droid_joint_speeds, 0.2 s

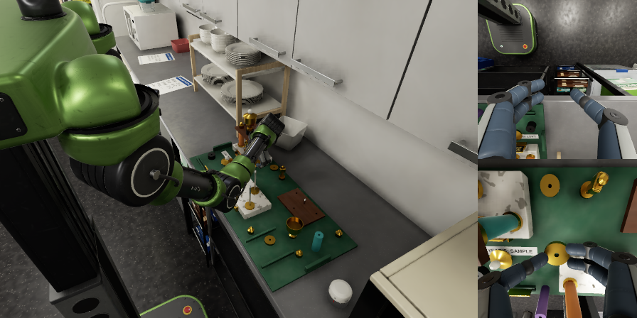R joints -32 36 65 37 -81 117, 579 175 1095, 1 3 -100, 10 -99 -3, 24, tips 0 -21 130, 12 20 131, -12 20 131. L joints 54 -12 138 -20 -91 -155, 242 502 1143, 0 0 -100, 9 100 0, 40, tips 0 29 145, 12 -28 146, -12 -28 147. Torso joints 827. Base. Camera 82 -623 1856, 36 70 -62, 89 -46 -1

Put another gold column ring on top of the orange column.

[-0.07, -0.37, 1.03, 0.05, -0.61, 0.25, 0.93, 0.000, 0.000, 0.000, 0.000, 0.000, 0.000, 0.000, 0.000, 0.000, 0.00, 0.00, 0.01, 0.00, 0.00, 0.00, 0.68, 0.000, 0.000, 0.000, 0.000, 0.000, 0.000, 0.000, 0.000, 0.000, 0.000, 0.000, 0.000, 0.00]
